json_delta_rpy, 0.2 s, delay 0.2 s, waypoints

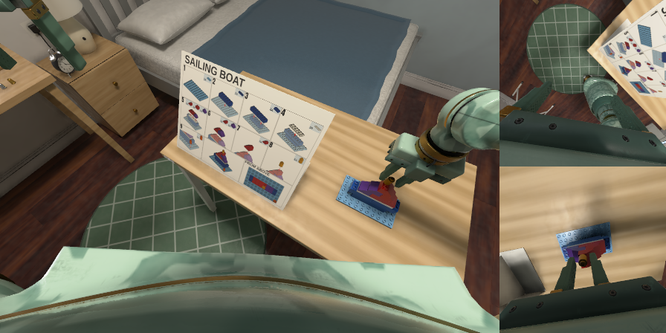R 350 -350 130, -1 0 -100, -49 -87 1, 27. L 415 329 379, 0 0 -100, 0 -100 0, 110. Base. Camera 139 -21 561, 47 4 -88, 5 -100 -2

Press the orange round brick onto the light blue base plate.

{"right": {"position": {"x": 36.7, "y": 16.3, "z": 34.2}, "rotation": {"roll": 0.0, "pitch": -0.5, "yaw": 0.0}, "grip": 0.27}, "left": {"position": {"x": -0.3, "y": -0.2, "z": 0.0}, "rotation": {"roll": 0.0, "pitch": 0.0, "yaw": -0.1}}, "base": {"forward": 0.0, "left": -0.3, "turn_left": 0.0}}
